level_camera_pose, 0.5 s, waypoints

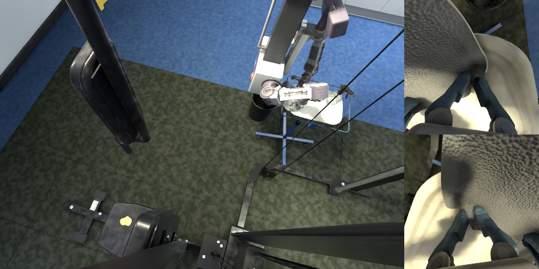R 715 1392 832, 8 100 5, -52 0 85, 4. L 747 1392 959, 5 100 -8, 85 0 52, 4. Base. Camera 1526, 3 92 40, 100 -3 0
R679848458508600505448500585004 L687848490505600492585500552004 B500500500

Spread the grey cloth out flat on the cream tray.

R679835457515599502450506586006 L688835490512599491586494550006
